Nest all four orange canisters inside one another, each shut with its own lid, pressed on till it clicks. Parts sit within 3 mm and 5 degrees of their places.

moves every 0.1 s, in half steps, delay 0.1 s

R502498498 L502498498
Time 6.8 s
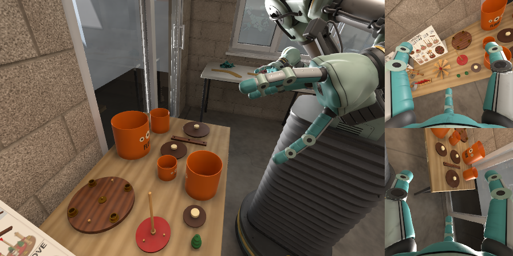C535 R598590487431557456432471568142t500418647i571541647m429541647e695590536 L528543315419557512515501599142t500582647i571459647m429459647e553500372

R502492498 L502492498
R502478498e498482500 L502480498e498486504
R502460500e498464500 L502460500e498468506
R502440500e496446500 L502440500e498450506
R502434500e496440500 L504432500e498444506
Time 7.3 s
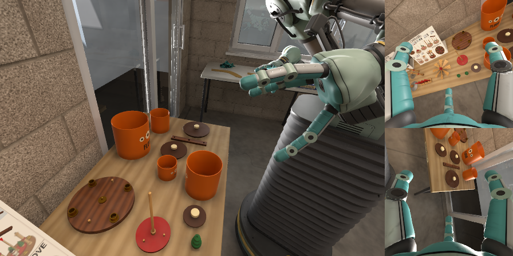C535 R597587487431557456432471568142t500418647i571541647m429541647e695587537 L528540315419558512515500599142t500582647i571459647m429459647e553498372

R502432498e494440500 L504432498e498444506
R502438498e496442500 L502438498e498446504
R502446498e500448498 L502448498e496450502
R502464500e504458498 L502464500e492458503
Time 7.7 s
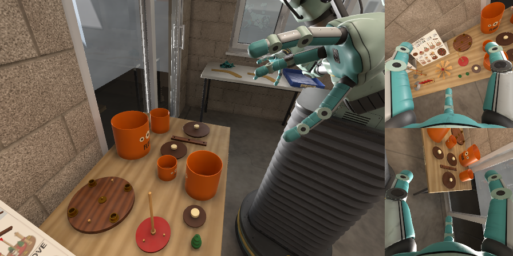C535 R598576487431557456432471568142t500418647i571541647m429541647e695577537 L528530315419558512515501599142t500582647i571459647m429459647e554488372

hold
hold
R502498498
L502498498
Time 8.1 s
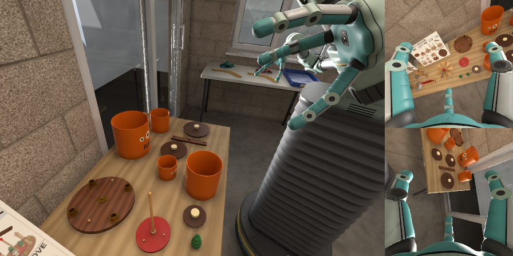C535 R598572487431557456432471568142t500418647i571541647m429541647e696572536 L528525315419557512515501599142t500582647i571459647m429459647e553482372

hold
hold
B500500499
B502502492
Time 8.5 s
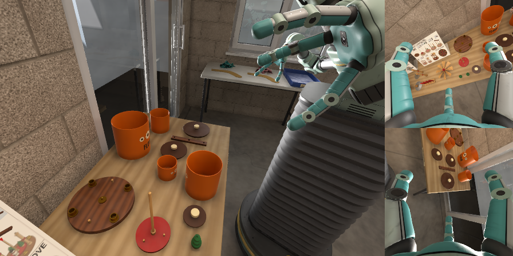C535 R597572487431557456432471568142t500418647i571541647m429541647e695572536 L528525315419558512515501599142t500582647i571459647m429459647e553482372

B505504480
B510508464
B514510449
B517513437
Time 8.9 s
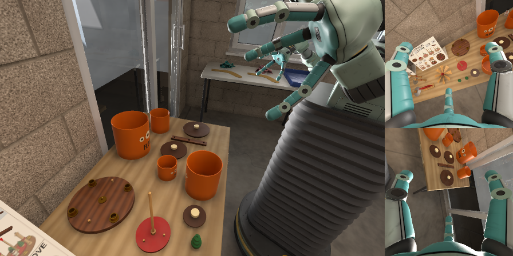C535 R601572491428557460437471572142t500418647i571541647m429541647e700572534 L520525324420557517521501598142t500582647i571459647m429459647e549482378

B519514428
B521515423
B522515421
B522515422
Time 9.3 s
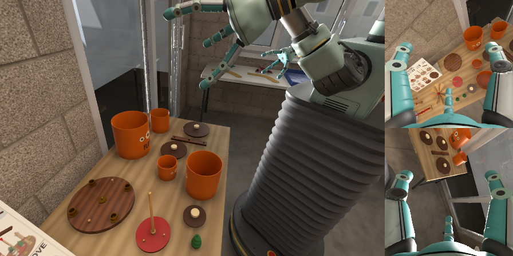C535 R610572503422557476453471583142t500418647i571541647m429541647e715572525 L497526355425558533540500591142t500582647i571459647m429459647e538482400

B520515426
B518513434
B515511445
B511508459
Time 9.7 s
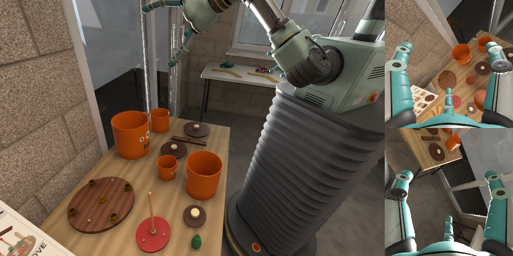C535 R621572512418557491470471591142t500418647i571541647m429541647e730572513 L481526389433558547558501582142t500582647i571459647m429459647e530482427

B506506474
B503502489
hold
hold
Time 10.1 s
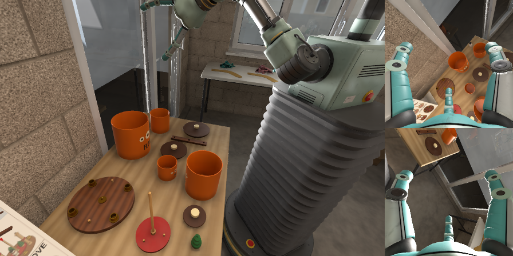C535 R625572514418557497476471593142t500418647i571541647m429541647e735572507 L478525401436558551563500578142t500582647i571459647m429459647e529482437

hold
hold
hold
hold
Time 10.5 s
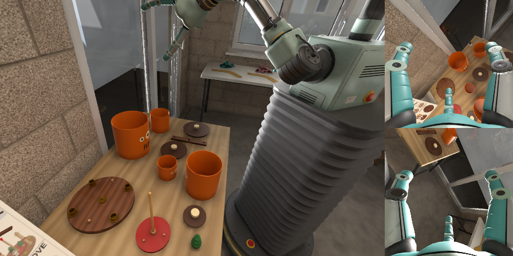C535 R626572514418557497476471593142t500418647i571541647m429541647e735572507 L478525401436558551563501578142t500582647i571459647m429459647e529482438

hold
hold
hold
hold
L502500496498500501500t500499500i499501500m501500500
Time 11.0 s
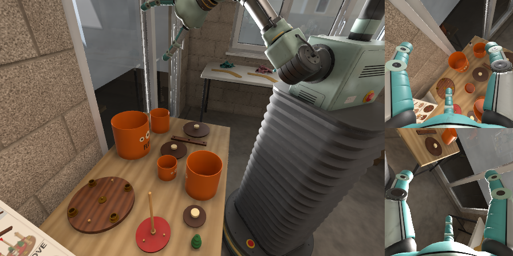C535 R626572514418557497476471593142t500418647i571541647m429541647e735572507 L478525401436557551563501578142t500582647i571459647m429459647e529482438

L508508483492504503500t500491500i492505500m508505500
L518522466483508507500t500488500i490506500m510506500
L526540449472512509500t500489500i490505500m510506500
L529556439463516510500t500492500i491505500m509505500
L529564439458518509500t500494500i490505500m510506500
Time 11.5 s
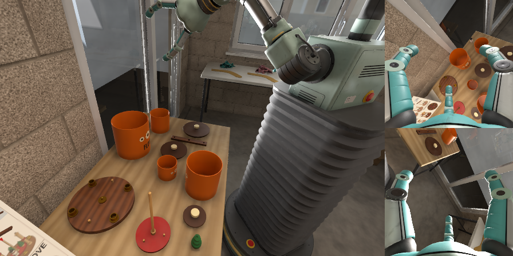C535 R625572514418557497476471593142t500418647i571541647m429541647e735572507 L480529397436559549565508575124t500570647i561465647m439465647e528481435

L527568443455518509500t500495500i490506500m510506500
L525566447454520507500t500495500i491506500m509505500
L524564450453520505500t500493500i490506500m510506500
L524560453453520503500t500492500i490506500m510506500
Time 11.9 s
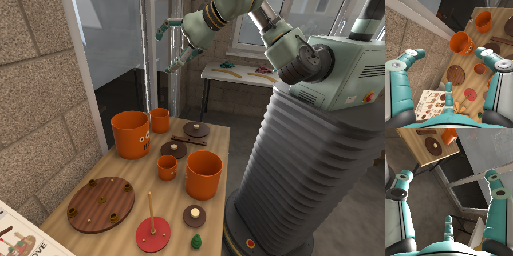C535 R626572514418557497476471593142t500418647i571541647m429541647e735572507 L485540387437567540571529564102t500563647i550471647m450471647e524482430

L523560455455520501500t500492500i490506500m510506500
L523558455456520499500t500492500i490506500m510506500
L521556457454522497500t500491500i489506500m511506500
L521554459455522494500t500492500i489506500m511506500
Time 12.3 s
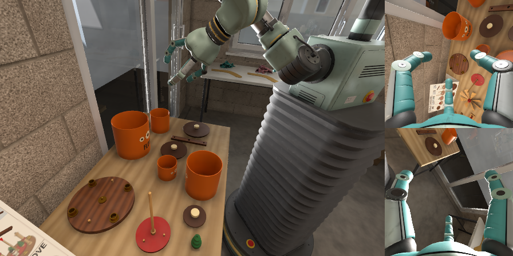C535 R625572514418557497476471593142t500418647i571541647m429541647e735572507 L488550380440575529577544545078t500553647i538478647m462478647e519487429

L519554460457524493500t500489500i494503500m506503500
L519554463457524490500t500488500i495503500m505503500
L519554460459526489500t500488500i497502500m503502500e473546511
L519554460459526486500t500497499i495503499m505503499e475550512
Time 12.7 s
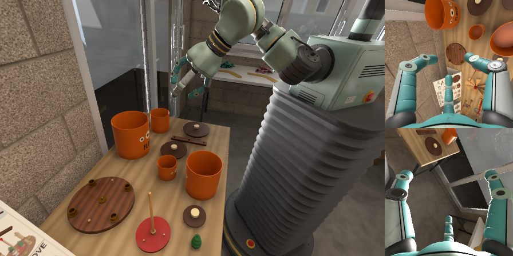C535 R625572514418557497476471593142t500418647i571541647m429541647e735572507 L491560373446582516583550522055t500540647i529483647m471483647e514494429

L519554460461526485500t500488496i483510493m517510493e476552511
L517556462463528484500t500497499i497502499m503502499e474556515
L519556463463528481500t500487497i488507495m512507495
L519556463465530480500t500500502i508495503m492495503
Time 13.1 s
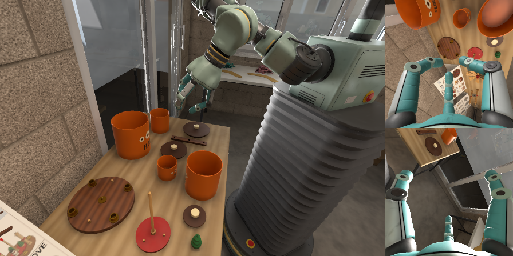C535 R625572514418557497476471593142t500418647i571541647m429541647e735572507 L494569367454589504589546498030t500529645i517490643m483490643e510502430

L519558463465532480500
L517560462468532481500
L517562462468534481500
L519564460472536483500t500501500
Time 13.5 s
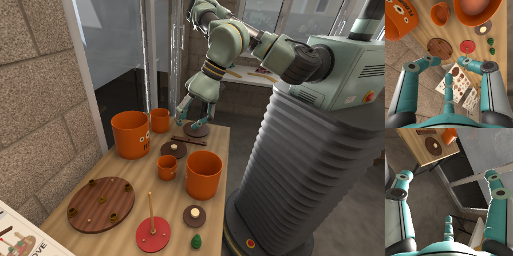C535 R625572514418557497476471593142t500418647i571541647m429541647e735572507 L497580361464593494591533474040t500529646i524486646m476486646e505512431

L521568457474540484500
L523574455480542485500
L524578453483544485500
L522582454487544485500
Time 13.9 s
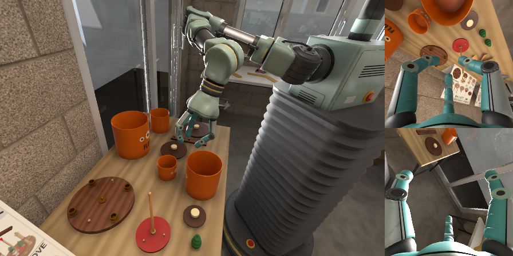C535 R625572514418557497476471593142t500418647i571541647m429541647e735572507 L500591354471595486585519451042t500530647i525485646m475485646e501521427

L522582454487544485500
L522586454490546482500
L522588454492546481500
L522594454494546480500
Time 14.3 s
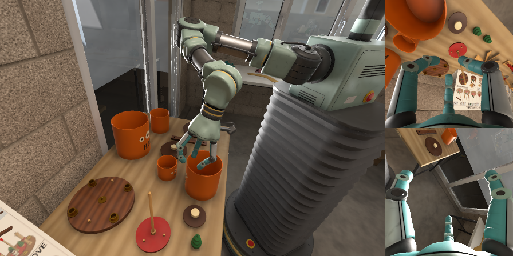C535 R625572514418557497476471593142t500418647i571541647m429541647e735572507 L504605346476596486571507430042t500530647i525485646m475485646e496529417

L521598457497546481500
L521602459500544478500
L517606464504542478500e492538424
L513614472510532476500
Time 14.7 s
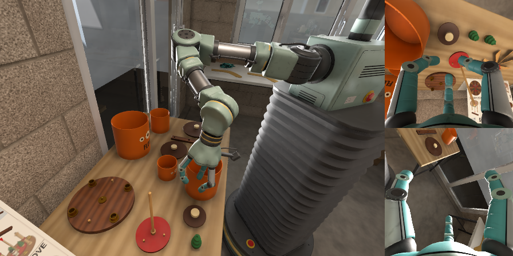C535 R625572514418557497476471593142t500418647i571541647m429541647e735572507 L507622339484598489550498414042t500530647i525485646m475485646e494537405

L507620481515522475500
L502608489515510480500
L501588494510504486500
L501552497504500492500
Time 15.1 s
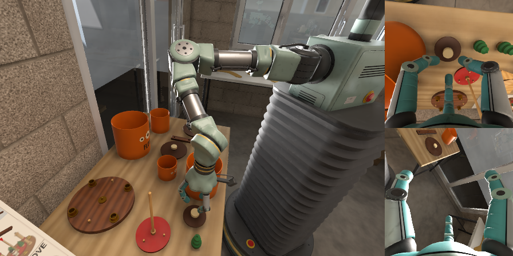C535 R625572514418557497476471593142t500418647i571541647m429541647e735572507 L509641336497600498536499407042t500530647i525485646m475485646e493543392

hold
hold
L504498499500500500500
hold
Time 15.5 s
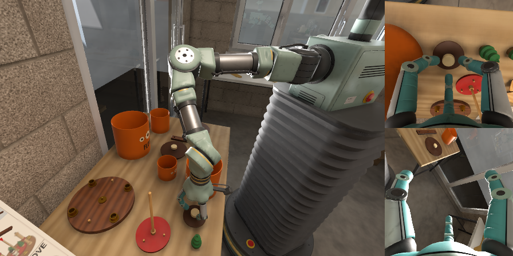C535 R625572514418557497476471593142t500418647i571541647m429541647e735572507 L509648336500600500536500407042t500530647i525485646m475485646e493545387

hold
hold
hold
hold
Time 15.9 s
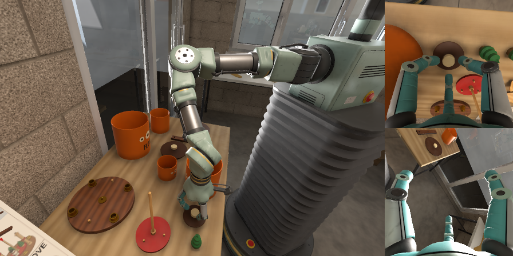C535 R625572514418557497476471593142t500418647i571541647m429541647e735572507 L509648336500600500536500407042t500530647i525485646m475485646e493545387

L503494498
hold
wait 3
L500516500
L501534502t500496500i497502500m503502500
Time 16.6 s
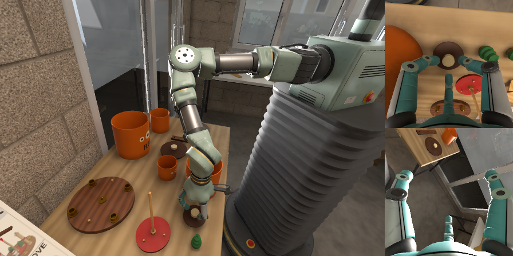C535 R625572514418557497476471593142t500418647i571541647m429541647e735572507 L509648335500600500536500407042t500530647i525485646m475485646e493545387

L501544502t500495500i496502500m504502500
L500538500t500495500i496502500m504502500e505504468
L500524500t500495500i496502500m504502500e504496473
Lt500495500i496502500m504502500e503490479
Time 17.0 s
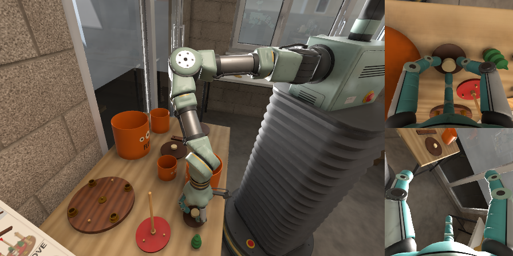C535 R625572514418557497476471593142t500418647i571541647m429541647e735572507 L509654336500600500536500407035t500525646i522487646m478487646e494546383

Lt500495500i496502500m504503500
Lt500495500i496503500m504503500
L503498501t500501500i501500500m501501500
Lt500489495i486509493m514508493
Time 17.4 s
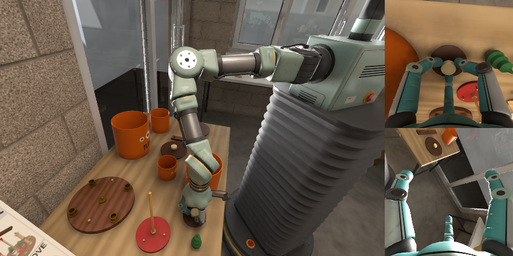C535 R625572514418557497476471593142t500418647i571541647m429541647e735572507 L509655336500600500536500407027t500521647i519488647m481489647e494545381

Lt500478488i473516482m527515482
Lt500474485i469518478m530517478
L501484497500502500500t500479489i474515483m524514484
L499460498500504500500
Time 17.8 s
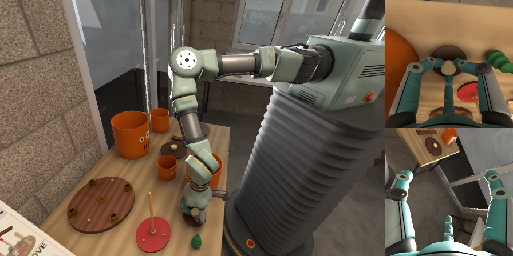C535 R625572514418557497476471593142t500418647i571541647m429541647e735572507 L509655336500600500536500407023t500519646i518489646m484490646e494545380

L492428503500510500500
L480400509501516502500
L460384520501524502500
L444382531501528502500t500477487i471517480m527516481
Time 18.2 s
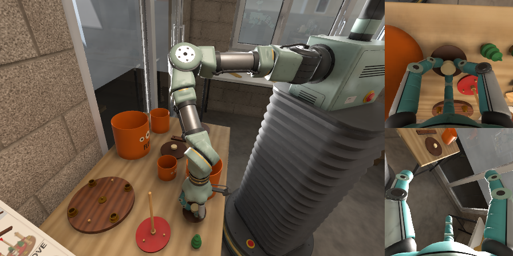C535 R625572514418557497476471593142t500418647i571541647m429541647e735572507 L508647336500600500532500405023t500519646i518489646m483490646e493543388

L430390543500532500500t500475485i468519476m530518477
L423400557500534500500t500472483i466521473m533519474
L419414569500534500500
L419426584501536502500
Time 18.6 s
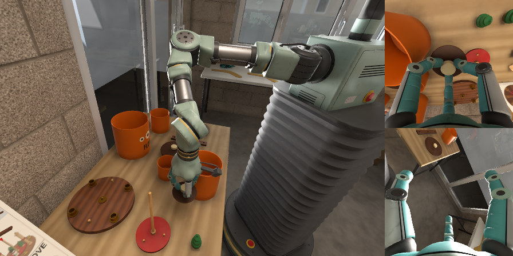C535 R625572514418557497476471593142t500418647i571541647m429541647e735572507 L497629343500600500515500401023t500518645i518489646m484490645e493536403

L424440595501536502500
L430454608503536501500t500484490i479512483m521512484
L440470615500534500500
L456486607500528500500t500507507i506495508m493495508
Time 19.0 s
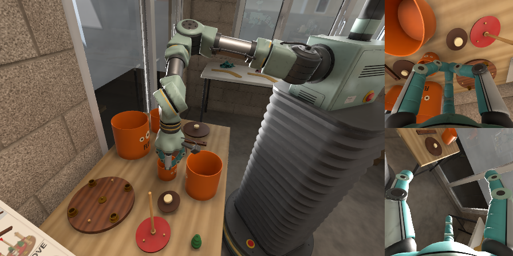C535 R625572514418557497476471593142t500418647i571541647m429541647e735572507 L484618357500600500495500400000t500507640i506498639m495498639e497530419

L478496571500518500500t500505506i505496507m494496507
Lt500501504i504497505m496497505
L501498504t500496501i499501502m500500502
Lt500494500i496502500m503502501
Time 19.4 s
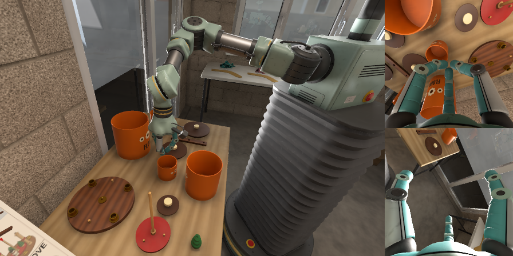C535 R625572515418557497476471593142t500418647i571541647m429541647e735572507 L478617371500600500482500402006t500511647i510494646m490494646e501529430

Lt500495500
L503492498499498503500t500508500i505497500m495497500
L506472494498494508500t500516499i513493499m487493499
L509454482496490515500t500522500i517490500m483490500
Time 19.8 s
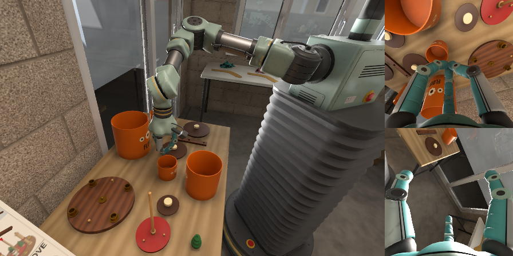C535 R625572514418557497476471593142t500418647i571541647m429541647e735572507 L478617371500600500482500402002t500508647i508495647m491495647e501528430

L515444461494484526500
L520450443491480533500t500508500
L525470430489478537500m497498500
L526494424489478537500
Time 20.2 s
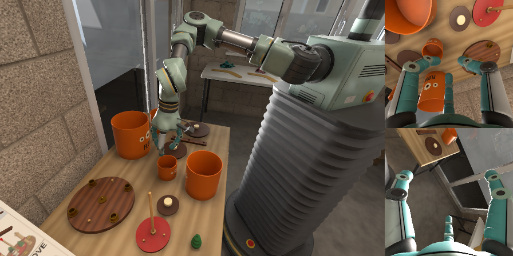C535 R625572514418557497476471593142t500418647i571541647m429541647e735572507 L479609367488599497490495401041t500529647i524486647m475486647e502524431

L525520423489476537500
L524542425491474533500
L521562431495470521500
L517578440502470506500
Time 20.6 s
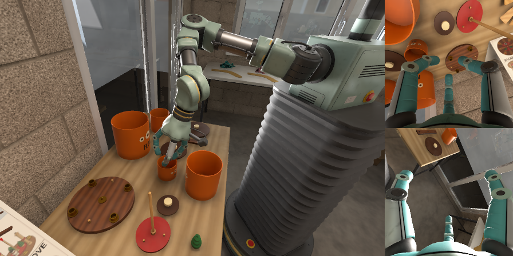C535 R625572514418557497476471593142t500418647i571541647m429541647e735572507 L483611354469594488505489401043t500529647i525485647m475485647e499528425

L511586456510472490500e481544443
L507588471517474479500e484530444
L502586484521476471500
L499584491521478467500
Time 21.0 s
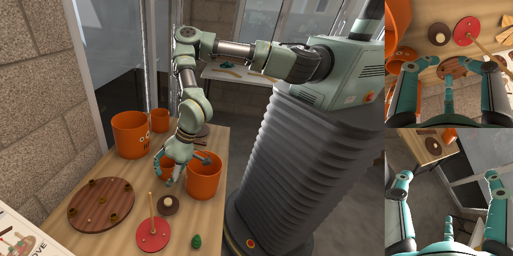C535 R625572514418557497476471593142t500418647i571541647m429541647e735572507 L485624346472595486521492402043t500529647i525485647m475485647e495536415

L498586497522480465500
L498586497519484468500
L501578497514488474500
L501562497508494483500
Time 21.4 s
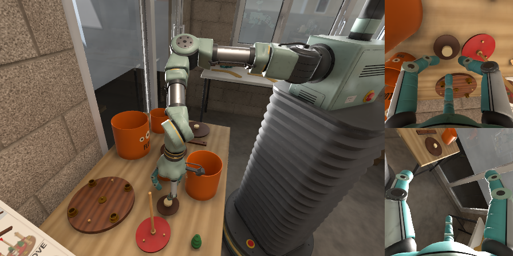C535 R625572514418557497476471593142t500418647i571541647m429541647e735572507 L485639345492600496531499405043t500529647i525485647m475485647e493541405

L502536499
L502514499502500496500
hold
hold
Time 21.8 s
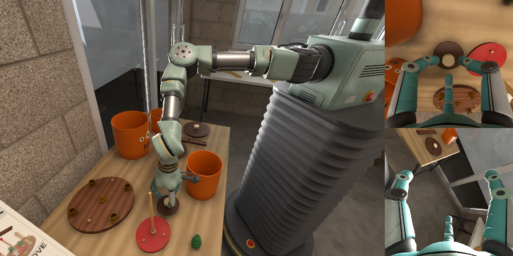C535 R625572514418557497476471593142t500418647i571541647m429541647e735572507 L485648345500600500534500406043t500529647i525485647m475485647e493546399

L502498499
hold
L502512499
L503528501t500498500i498501500m502501500
L503540501t500495500i495503500m505503500
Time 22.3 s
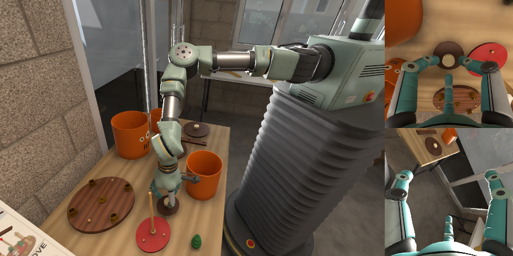C535 R625572514418557497476471593142t500418647i571541647m429541647e735572507 L485648345500600500534500406043t500529647i525485647m475485647e493546399

L502538499t500495500
L502526499t500495500i495503500m505503500
Lt500495500i495503500m505503500
Lt500495500i495503500m505503500
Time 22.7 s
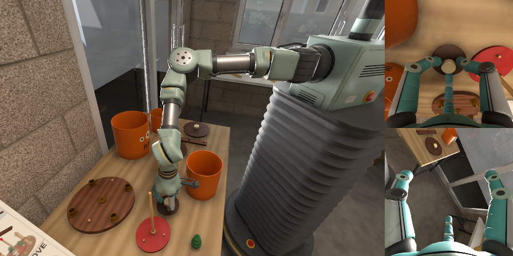C535 R625572514418557497476471593142t500418647i571541647m429541647e735572507 L485655345500600500534500406031t500523647i520488647m480488647e493549396

Lt500495500i495503500m505503500
Lt500493497i490506495m510506495
Lt500482491i476514485m524514485
L502500499t500472483i466520472m535520472
Lt500471482i465520471m535520471
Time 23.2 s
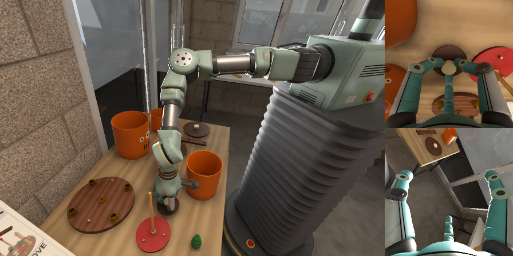C535 R625572514418557497476471593142t500418647i571541647m429541647e735572507 L485655346500600500534500406024t500520647i517490647m483490647e493549396

hold
L502490499
L503466501500502500500i466521472
L501438509500504500500
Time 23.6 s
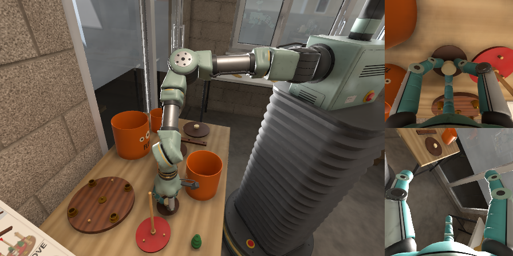C535 R625572514418557497476471593142t500418647i571541647m429541647e735572507 L485655345500600500534500406022t500519646i516490646m483490646e493549396

L496410527501506502500
L492396549501510502500
L486396575501512502500
L482406594500514500500
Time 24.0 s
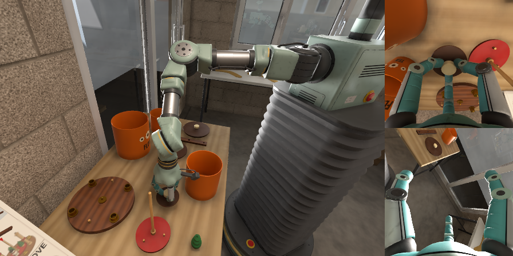C535 R625572514418557497476471593142t500418647i571541647m429541647e735572507 L484644349500600500531500405022t500519646i516490646m483490646e493543404

L477424609500514500500e528444616
L476440618500514500500e534452610
L475456623501514502500
L476470618501512502500
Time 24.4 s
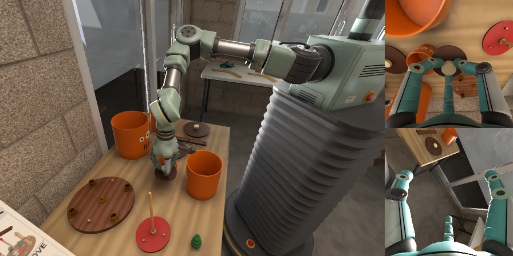C535 R625572514418557497476471593142t500418647i571541647m429541647e735572507 L481630366499600500523500403022t500519646i516490646m483490646e497534422

L479486601500508500500
L486498575500506500500
L492504542
hold
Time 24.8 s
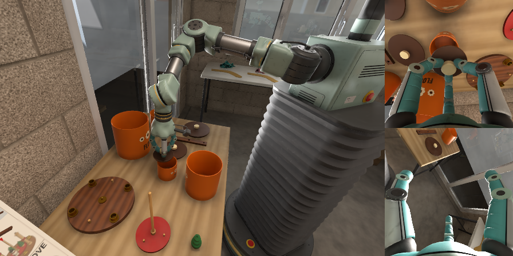C535 R625572514418557497476471593142t500418647i571541647m429541647e735572507 L477627383499600500518500402022t500519646i516490646m483490646e503531436

L499500503
L502498499
hold
hold
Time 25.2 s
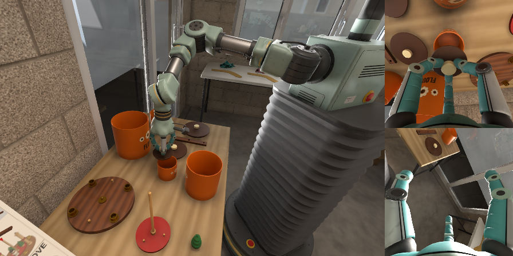C535 R625572514418557497476471593142t500418647i571541647m429541647e735572507 L476628385499600500517500401022t500519646i516490646m483490646e504532438

L514508495
L527522489
L532536486503500501500
L525542488
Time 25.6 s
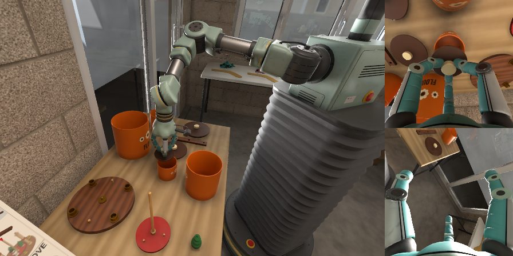C535 R625572514418557497476471593142t500418647i571541647m429541647e735572507 L478630385499600500517500401022t500519646i516490646m483490646e504533438

L514538493
L508532497
L503526498
L502524499
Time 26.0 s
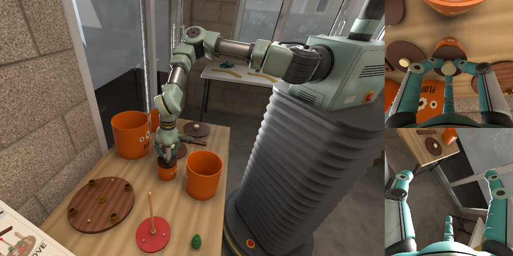C535 R625572514418557497476471593142t500418647i571541647m429541647e735572507 L481637384499600501517501401022t500519646i516490646m483490646e502537436

L502522499e498516497
L502522499
L500528500
L500534500
